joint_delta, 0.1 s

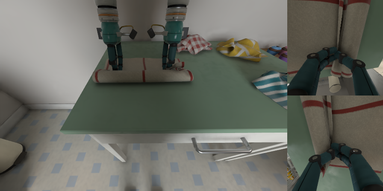R joints 82 26 -78 52 95 -87 41, 516 -96 829, -24 0 -97, 97 0 -24, 0, tips 0 4 142, 12 -2 144, -12 0 145. L joints 80 27 -75 54 90 -89 42, 515 104 827, -23 1 -97, -97 0 23, 0, tips 0 6 145, 12 -4 146, -12 -4 146. Torso joints 487. Base. Head 0 49. Camera 186 0 1042, 66 0 -75, 0 -100 0

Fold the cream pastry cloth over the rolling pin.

R501498500495500499497500t500514491i500489494m500487493 Lt500479488i500516491m500516492 B500500500 E499500
